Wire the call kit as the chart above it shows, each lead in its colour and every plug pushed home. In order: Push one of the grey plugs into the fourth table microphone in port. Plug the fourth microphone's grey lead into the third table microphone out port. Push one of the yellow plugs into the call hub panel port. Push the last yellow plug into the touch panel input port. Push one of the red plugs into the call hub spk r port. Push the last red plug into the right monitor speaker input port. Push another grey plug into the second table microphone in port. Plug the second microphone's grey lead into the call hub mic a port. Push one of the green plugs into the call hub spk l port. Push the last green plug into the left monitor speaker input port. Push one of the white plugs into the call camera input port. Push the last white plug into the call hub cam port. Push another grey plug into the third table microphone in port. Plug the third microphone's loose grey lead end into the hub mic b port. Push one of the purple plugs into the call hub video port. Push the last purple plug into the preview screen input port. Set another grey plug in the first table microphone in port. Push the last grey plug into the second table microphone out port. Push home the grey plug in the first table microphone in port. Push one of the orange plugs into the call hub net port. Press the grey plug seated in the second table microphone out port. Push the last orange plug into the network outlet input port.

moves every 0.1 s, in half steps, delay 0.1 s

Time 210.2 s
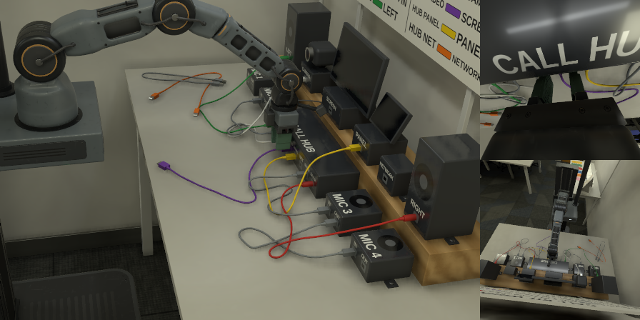C532 R538712624500600500526500403030e468618609

R448464486500460500500
R434486481500438500500
R421500477500418503500
R414502476500408503500
R411502473500404503500
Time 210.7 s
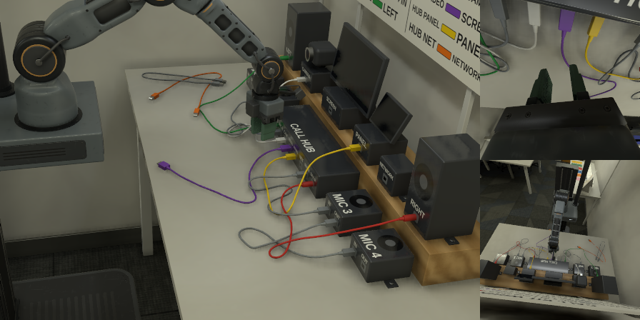C532 R520708618500600500574500433033e459601606

R408502473500402500500
R408502473500402500500
R410502475500402503500
R411502473500402503500
R411502473500404503500
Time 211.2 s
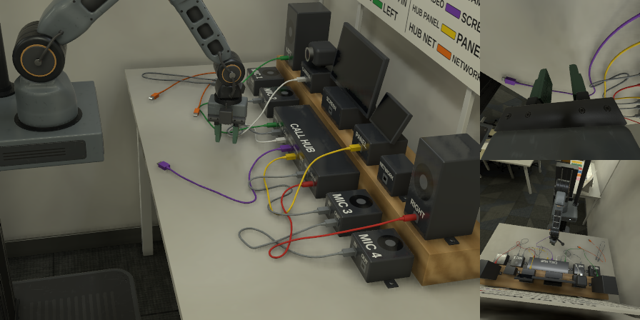C532 R499709612500600500600500506033e450589603

R414500476500408500500
R425502478500418500500
R443502483499438501500
R461502489500458503500
R481500497501478501500
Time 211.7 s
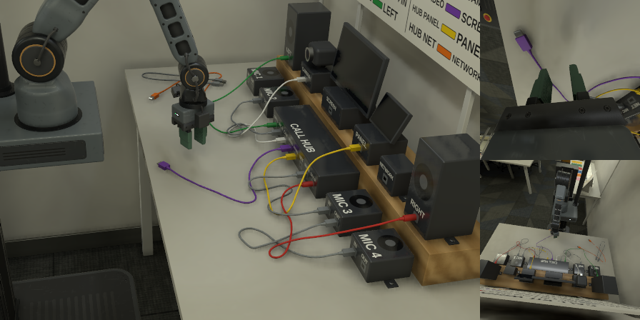C532 R480709606500600499572500569033e443583601

hold
hold
hold
hold
B499500500
B490500500
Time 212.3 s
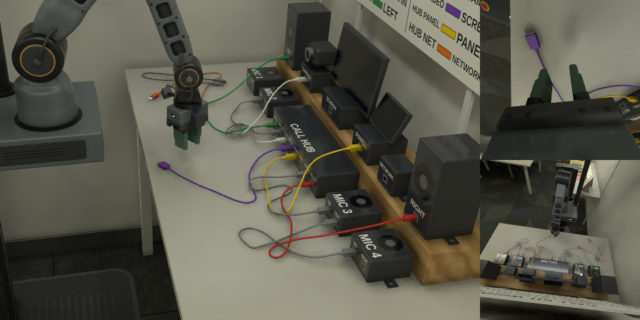C532 R478709606500600500568500573033e443583601

B476500500
B464500500
B463500500
B473500500
hold
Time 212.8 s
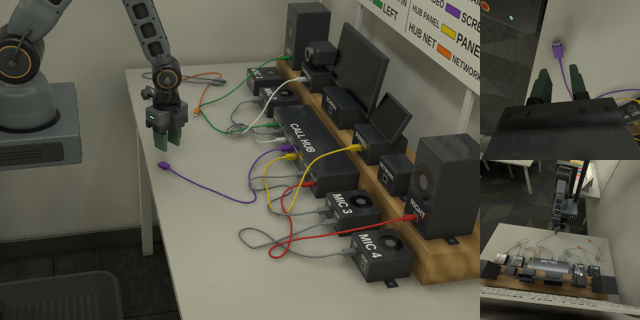C532 R463709602500600500568500573033e428583597

hold
hold
hold
hold
hold
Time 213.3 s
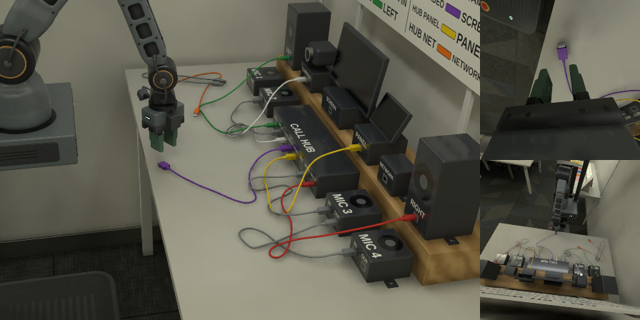C532 R464709602500600500568500573033e428583597

R506520500500502500497
R510540498
R513558498500502500500
R511560499
R506554500
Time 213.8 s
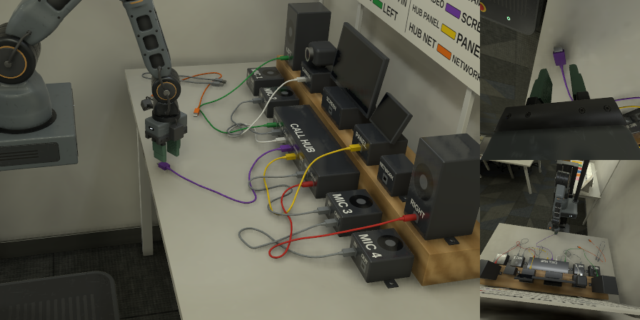C532 R466721602500600500569500572030e437591598

R503540500
R500520500
hold
hold
R500500500500500500470
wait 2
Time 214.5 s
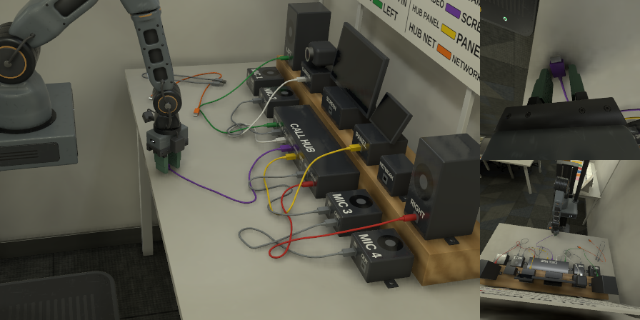C532 R466725602500600500569500572030e441595598

hold
hold
hold
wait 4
R499500501
hold
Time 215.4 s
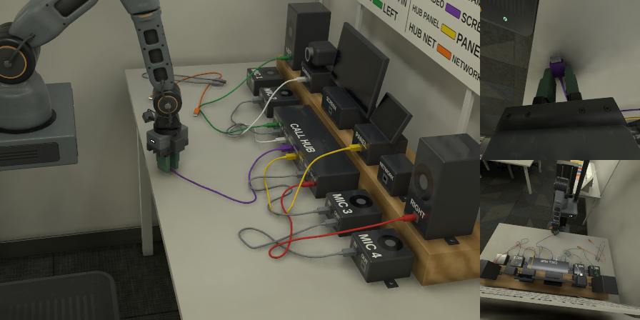C532 R466725602500600500569500572019e441595598

hold
hold
R501480501
R501458501500502500500
R503440500500504500500
R506436503500510500500
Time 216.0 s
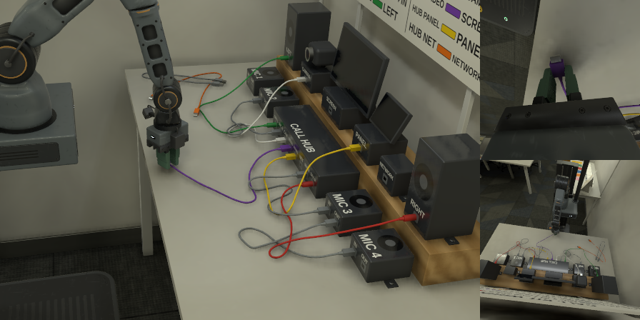C532 R466718603500600500570500571019e436589598

R520448510500526500500
R535466518500548500500
R551478524499568501500
R560478530500582500500
R563478532499588499500
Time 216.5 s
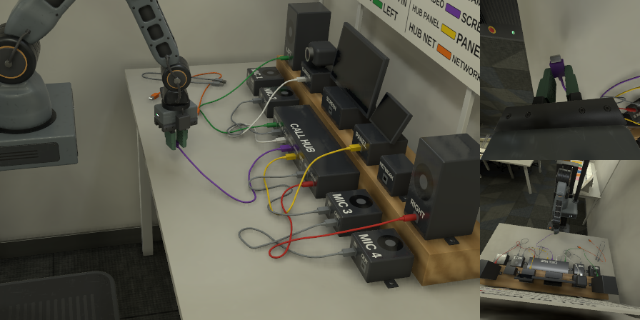C532 R476708608500600500595500532019e432586599

R564478534499590499500
R564478534500590500500
R563478532501590499500
R560480530501586499500
R554482527500576500500
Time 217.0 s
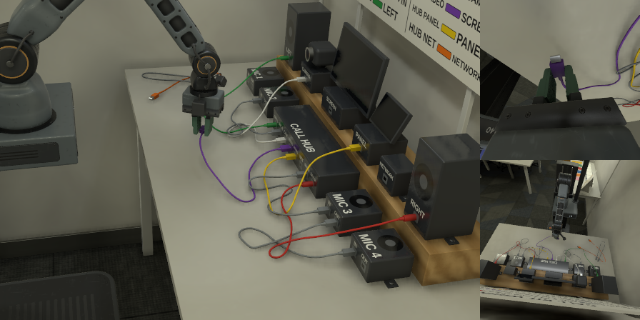C532 R491703615500600500592500461019e436591603

R541486521500558500500
R528490514499540499500
R513494506499520499500
R504498501500506500500
R500500500
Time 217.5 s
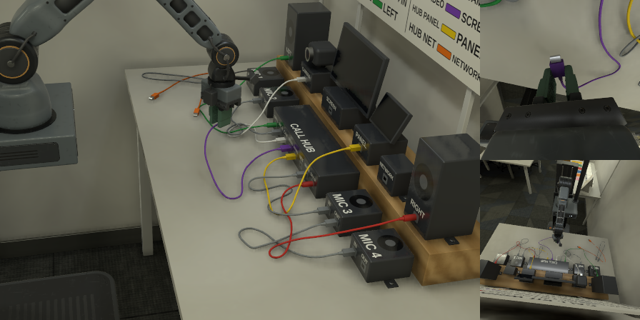C532 R499700619500600499570500429019e438593604

hold
B501500500
B508500500
B520500500
B535500500
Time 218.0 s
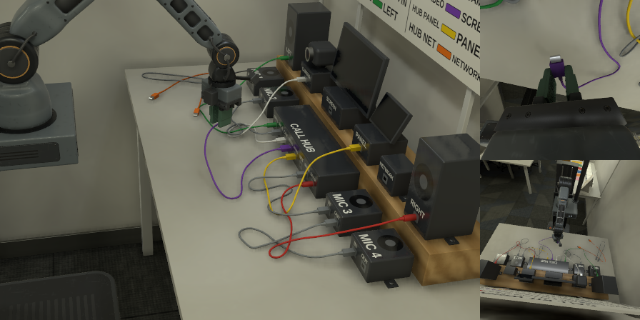C532 R502700620500600500570500429019e442593605

B548500500
B557500500
B561500500
B561500499
B558500499
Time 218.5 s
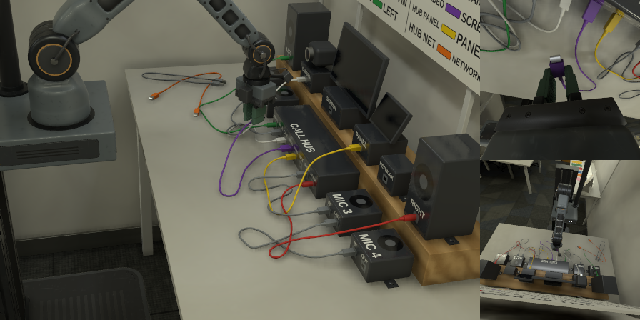C532 R530700627500600500570500429019e469593612

B550500500
B539500500
B525500500
hold
hold
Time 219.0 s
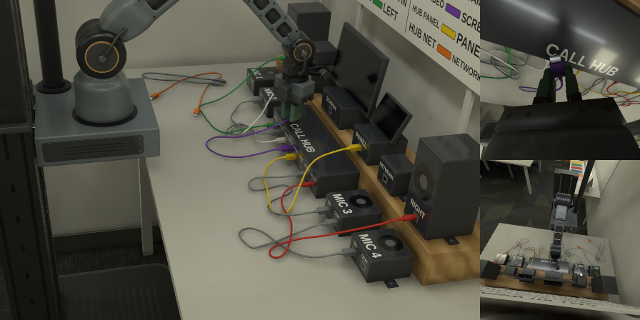C532 R547700632500600500570500429019e486593616

hold
hold
hold
hold
hold
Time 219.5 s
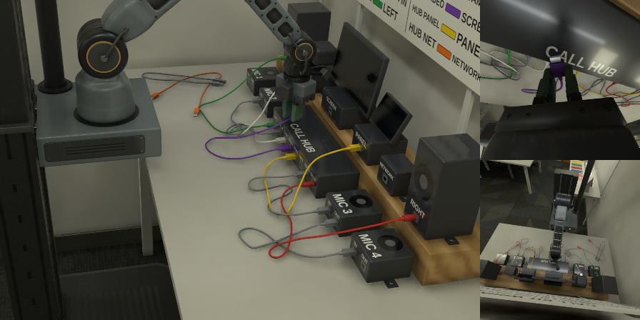C532 R547700632500600500570500429019e486593616

hold
R510494507500516500500
R523488513500532500500
R539482522501552499500
R548478527500564497500
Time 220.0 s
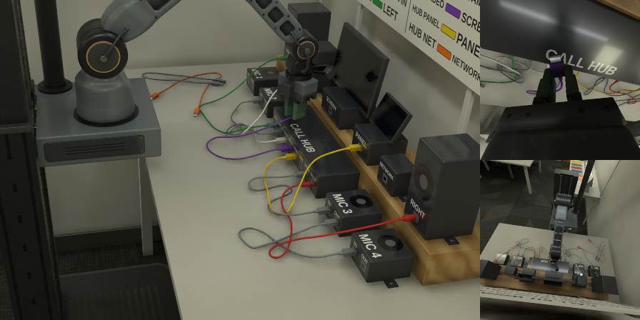C532 R551698634500600500553500415019e487595617

R542478525500558497500
R529484518501542499500
R515492508501522499500
R506498503
hold
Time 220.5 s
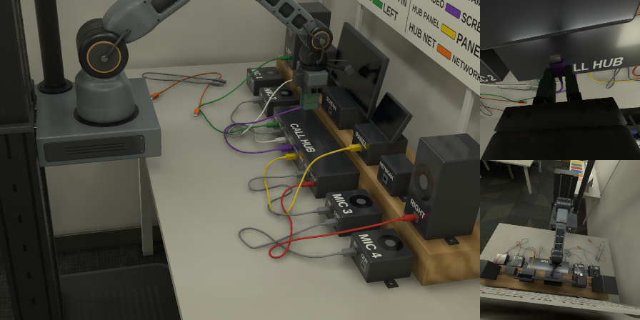C532 R558694638501600500524500403019e489598619

hold
R513514501
R526528504499500501500
R532526507
R530512508
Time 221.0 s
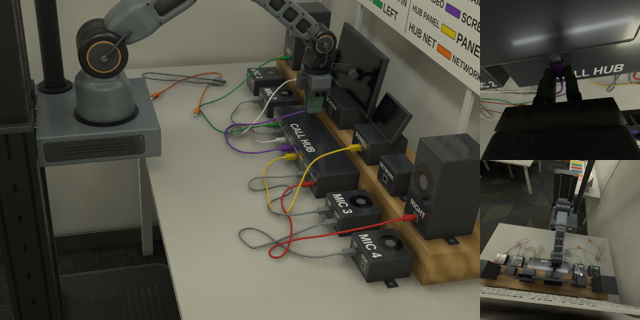C532 R562698639500600500524500403019e493603620

R524502506
R519500503
hold
R509502502
R507502501501500499500
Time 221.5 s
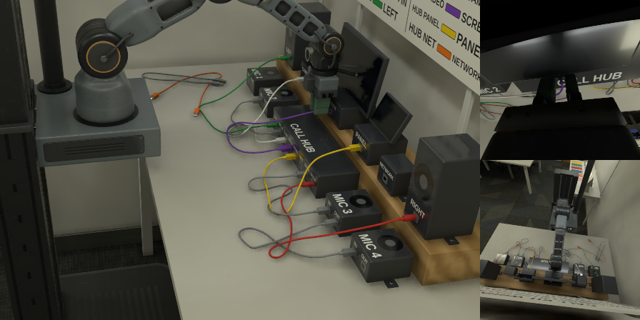C532 R565698640500600500524500403019e495607620

hold
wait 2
R511502502501500496500
R516504503501500493500
R522504506502500491500
R524504506
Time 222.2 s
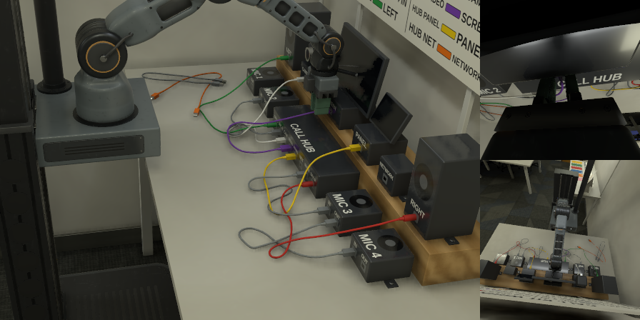C532 R566699640502600500524500403019e495607620

R520500505499500504500
R520496505496500513500
R520498505496500510500
hold
hold
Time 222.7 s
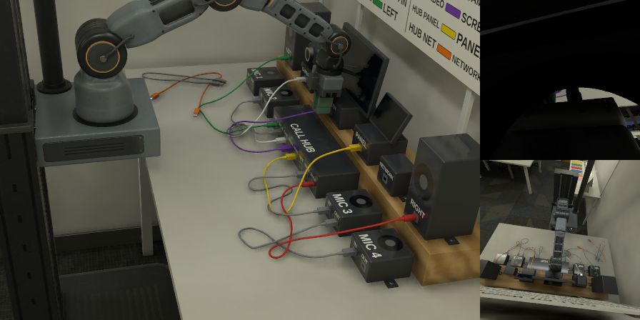C532 R566698640493600498524500403019e497612621

hold
R511502502504500490500
R503504500505500486511
R499502499504500487500
hold
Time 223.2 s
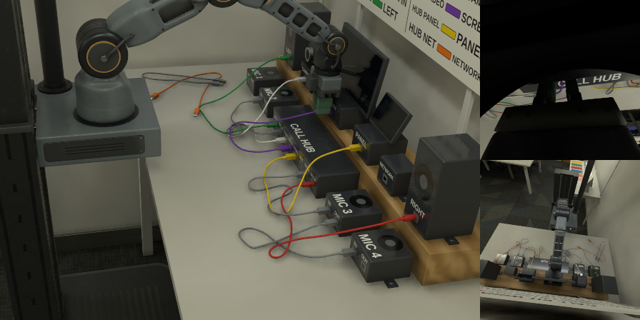C532 R566699640500600500524500403019e496608620

hold
hold
R500500500
R499498499
R487482496
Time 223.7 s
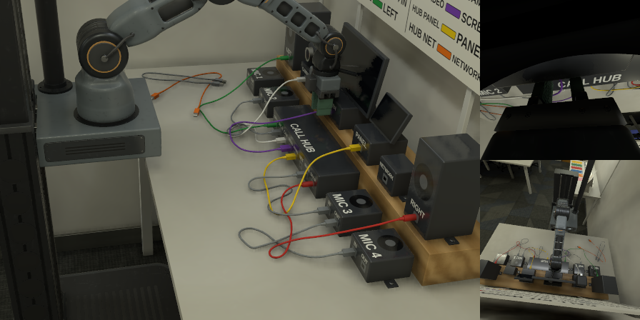C532 R566698640501600500524500403030e495607620

R474466496
R455458502
R443462516500502500497
R439478547500506500500
R439494580500508503500
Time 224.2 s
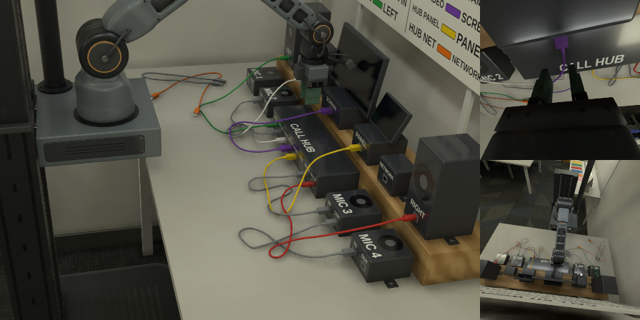C532 R555690644501600500522500402027e486595621

R438506598500510503500
R437506605499512501500
R433504607500512500500
R435504608501512501500
R436506607501512501500
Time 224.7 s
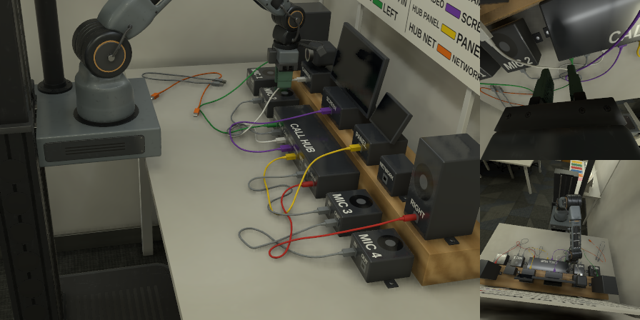C532 R538691671500600500512500401027e479594634

R436506607500512503500
R435506608499512501500
R436506607500512500500
R435510605501512501500
R435512605501512501500
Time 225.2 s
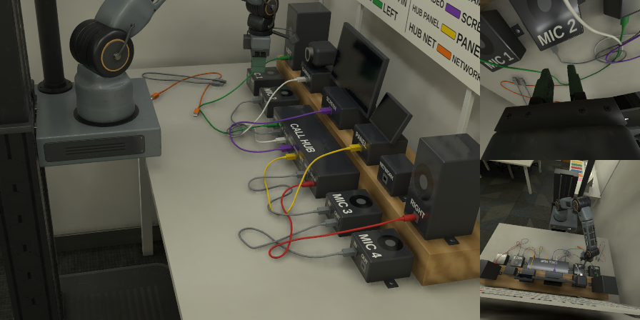C532 R521693699499600499501499400027e472598647

R436520604501510501500
R437526605501510499500
R439532604501512499500
R439536601500512500500
R441542595501510501500
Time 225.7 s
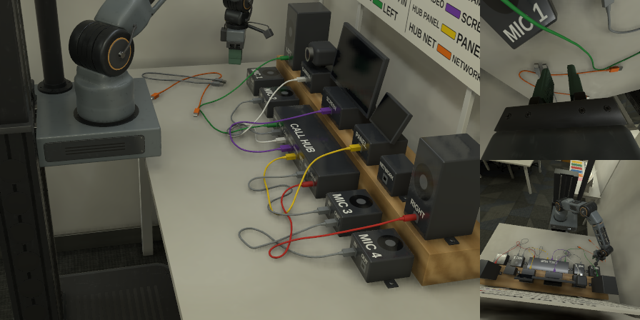C532 R502701728499600499489499401027e466611662

R445544591503510500500
R458538570501508499500
R473526548
R487514523500502500500
hold
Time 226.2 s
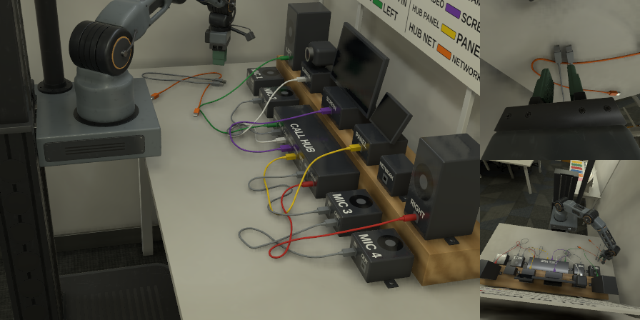C532 R494708742499600499484499401027e461626671

R500500500
hold
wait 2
R485518505503506500495
R469540510503512500500
R462556512501512499500
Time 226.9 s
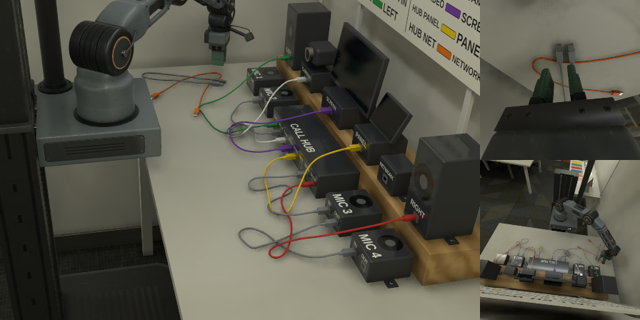C532 R492711743499600501482500402027e460628672

R471560511500512500500
R485556505
R500546500
R518526495501500499500
R526510492
